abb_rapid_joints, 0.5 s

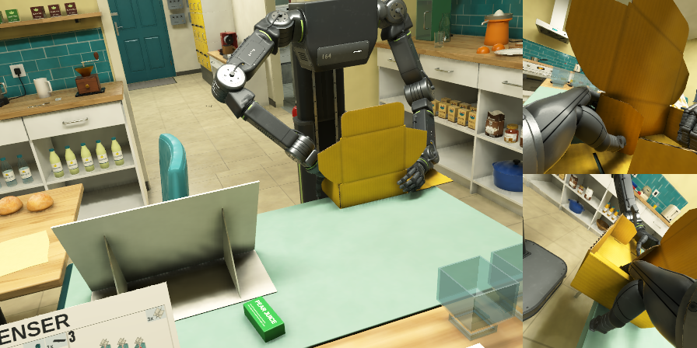R joints 56 53 -106 93 -69 28 111, 366 -177 19, -9 1 -100, 11 99 0, 68, tips 13 -1 104, 17 79 105, 3 79 105, -11 80 102, -24 78 91. L joints 11 20 -46 64 -12 32 88, 456 5 42, 11 -92 -37, -91 6 -41, 45, tips 13 -11 104, 18 -69 105, 3 -68 105, -10 -69 103, -23 -71 92. Torso joints 803. Base. Camera 1531 -678 636, -90 21 -39, 28 95 -11
T_ROB_R: MoveAbsJ [55.7,52.7,-105.9,93.0,-68.6,27.9,111.4], vmax, fine, tool0;
T_ROB_R: g_MoveTo 67.6;
T_ROB_R: Set_thumb [12.7,-0.9,104.3];
T_ROB_R: Set_index [17.4,79.3,105.1];
T_ROB_R: Set_middle [3.2,79.3,105.4];
T_ROB_R: Set_ring [-10.6,79.8,102.3];
T_ROB_R: Set_little [-23.7,77.8,90.6];
T_ROB_L: MoveAbsJ [10.7,19.5,-45.5,64.1,-12.4,32.1,88.2], vmax, fine, tool0;
T_ROB_L: g_MoveTo 45.1;
T_ROB_L: Set_thumb [12.8,-11.0,104.4];
T_ROB_L: Set_index [17.9,-69.0,105.1];
T_ROB_L: Set_middle [3.4,-68.5,104.9];
T_ROB_L: Set_ring [-10.1,-68.8,102.6];
T_ROB_L: Set_little [-23.2,-71.1,91.6];
Set_torso [803.1];
Set_base [0.0,0.0,0.0];

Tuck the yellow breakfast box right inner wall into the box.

T_ROB_R: MoveAbsJ [54.1,51.4,-104.7,89.8,-65.5,30.3,109.1], vmax, fine, tool0;
T_ROB_R: g_MoveTo 68.2;
T_ROB_R: Set_thumb [12.8,-0.9,104.4];
T_ROB_R: Set_index [17.3,78.8,105.8];
T_ROB_R: Set_middle [3.2,78.9,105.2];
T_ROB_R: Set_ring [-10.5,79.2,102.6];
T_ROB_R: Set_little [-23.3,80.9,89.0];
T_ROB_L: MoveAbsJ [20.2,27.5,-60.9,69.9,-11.1,21.7,109.1], vmax, fine, tool0;
T_ROB_L: g_MoveTo 43.0;
T_ROB_L: Set_thumb [13.0,-12.4,104.4];
T_ROB_L: Set_index [17.8,-68.9,105.1];
T_ROB_L: Set_middle [3.4,-68.7,104.9];
T_ROB_L: Set_ring [-10.1,-69.0,102.6];
T_ROB_L: Set_little [-22.9,-70.7,91.4];
Set_torso [802.2];
